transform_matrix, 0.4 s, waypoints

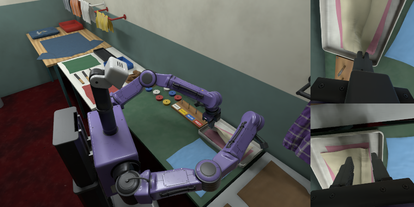R 651 -194 56, 0 0 -100, -93 -36 0, 41. L 593 -3 83, 19 7 -98, -93 -31 -20, 2. Base. Camera 47 -633 887, 25 73 -63, 94 -35 -3
right matrix: 0.359 -0.933 -0.003 0.651 -0.933 -0.359 0.001 -0.194 -0.002 0.002 -1.000 0.056; gripper: 0.041
left matrix: 0.321 -0.929 0.185 0.593 -0.947 -0.314 0.065 -0.003 -0.002 -0.196 -0.981 0.083; gripper: 0.002
base: 0.000 0.000 0.000

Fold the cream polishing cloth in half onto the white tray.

right matrix: 0.359 -0.933 -0.003 0.651 -0.933 -0.359 0.001 -0.194 -0.002 0.003 -1.000 0.057
left matrix: 0.313 -0.941 0.128 0.596 -0.950 -0.309 0.045 -0.002 -0.003 -0.135 -0.991 0.093; gripper: 0.001
